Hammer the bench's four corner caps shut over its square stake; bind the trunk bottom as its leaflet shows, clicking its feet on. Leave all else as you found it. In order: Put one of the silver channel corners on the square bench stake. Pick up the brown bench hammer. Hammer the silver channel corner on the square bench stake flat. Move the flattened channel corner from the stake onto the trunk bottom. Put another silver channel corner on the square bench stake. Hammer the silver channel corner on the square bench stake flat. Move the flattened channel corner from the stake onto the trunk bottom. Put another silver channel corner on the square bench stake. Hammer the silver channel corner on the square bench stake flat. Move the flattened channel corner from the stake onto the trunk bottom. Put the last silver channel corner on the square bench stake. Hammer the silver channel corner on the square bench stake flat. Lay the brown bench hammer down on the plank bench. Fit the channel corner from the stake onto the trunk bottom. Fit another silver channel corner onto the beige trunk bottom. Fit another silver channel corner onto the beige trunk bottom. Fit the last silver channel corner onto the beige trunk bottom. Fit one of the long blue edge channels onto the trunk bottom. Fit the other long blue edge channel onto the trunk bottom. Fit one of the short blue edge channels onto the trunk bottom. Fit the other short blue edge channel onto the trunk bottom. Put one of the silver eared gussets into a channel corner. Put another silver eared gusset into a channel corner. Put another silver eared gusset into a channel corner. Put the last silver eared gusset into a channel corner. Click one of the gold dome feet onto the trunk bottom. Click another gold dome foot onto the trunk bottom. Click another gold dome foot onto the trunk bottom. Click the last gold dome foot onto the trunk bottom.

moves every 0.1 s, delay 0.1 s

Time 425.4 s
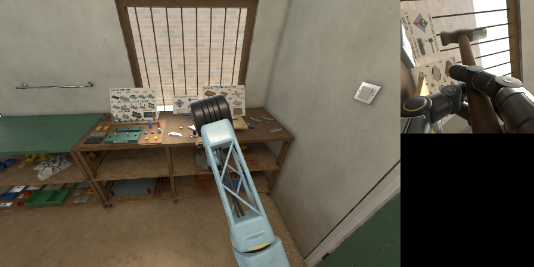C533 R511636473484469594525407473000t500494673i530484668m500516680r470491672e509553360 E488533

R504516484496500500500
R502517492
R501517498t500517490i500509505r500497498
R501515500
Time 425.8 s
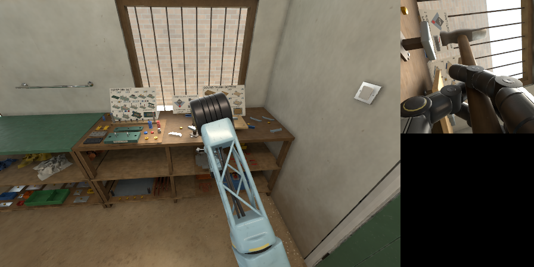C533 R512644468484476596523405480000t500494673i530484669m500516680r470489671e509554361 E488533

R500509500
R500503500i500510506
R500493500
R499488500
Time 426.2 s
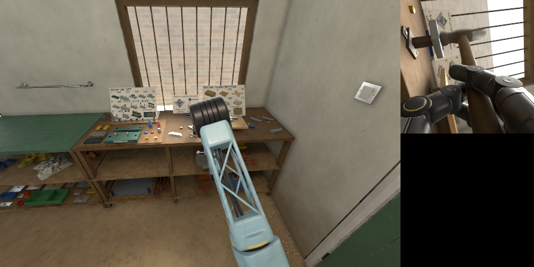C533 R513647468484476596523405480000t500494673i530484669m500516680r470489671e508556363 E488533

R496482499
R491480498
R485474497e495479481
R481469496t500518489i500511506m500484493r500497498e494476477
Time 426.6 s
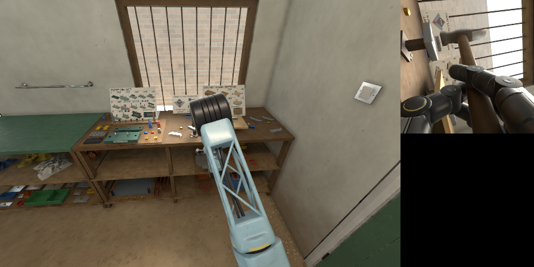C533 R511642468484476596523405480000t500494673i530485669m500516680r470489671e509551359 E488533

R480470496e496478478
R484477497e498483484
R492487499e498490492
R497493500e499496498
